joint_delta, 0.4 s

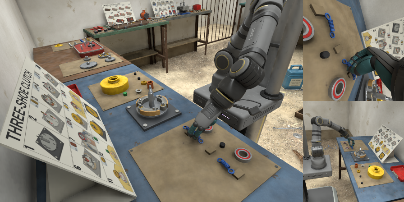R joints 86 -23 121 111 -26 38 47, 438 208 22, 2 -36 -93, 100 10 -1, 7, tips 13 30 104, 20 50 105, 5 49 105. Torso joints 369. Base. Camera 731 495 405, -39 -75 -54, -86 51 -8

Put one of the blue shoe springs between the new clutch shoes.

R481534483481489541484493t501514495i499493498m500493497
